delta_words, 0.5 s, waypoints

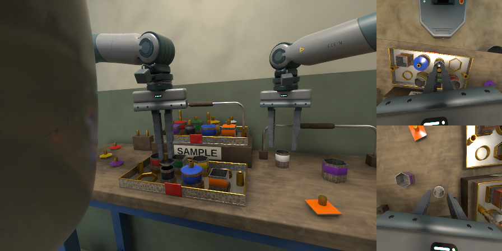R 282 185 525, -1 100 0, -82 0 57, 51. L -70 161 447, 0 100 0, -100 0 8, 12. Camera 256, -1 20 98, 100 6 0

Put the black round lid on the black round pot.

R left 1 down 27 near 1 tipaway 0 L left 1 down 15 away 1 tipaway 0 close 12
